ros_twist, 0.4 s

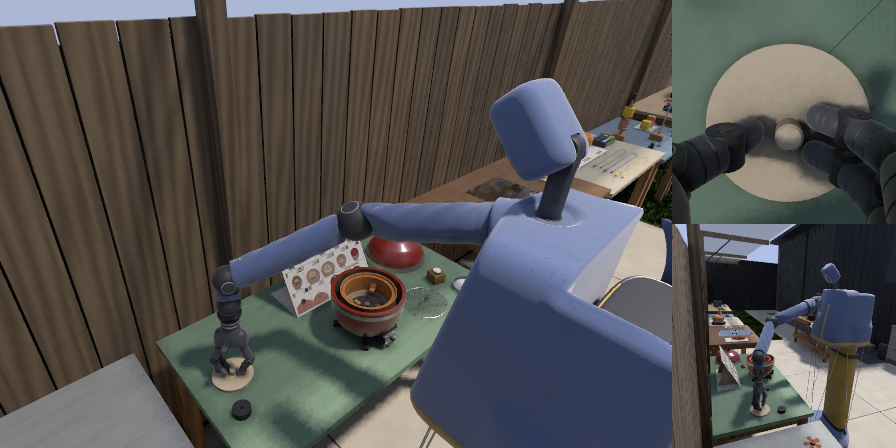R 781 272 37, -7 8 -99, 76 65 0, 30, tips 0 -27 176, 15 26 178, -15 26 178. Base. Camera -162 720 1211, 62 -59 -51, -68 -74 3

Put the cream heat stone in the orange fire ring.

twist: {linear: {x: 0.000, y: 0.000, z: 0.000}, angular: {x: 0.00, y: 0.00, z: 0.00}}
gripper: {position: 0.014}
thumb: {thumb_x: 0.000, thumb_y: 0.016, thumb_z: 0.000}
index: {index_x: 0.000, index_y: -0.017, index_z: -0.001}
middle: {middle_x: 0.000, middle_y: -0.018, middle_z: 0.001}
cmd_vel: {linear: {x: 0.000, y: 0.000}, angular: {z: 0.000}}
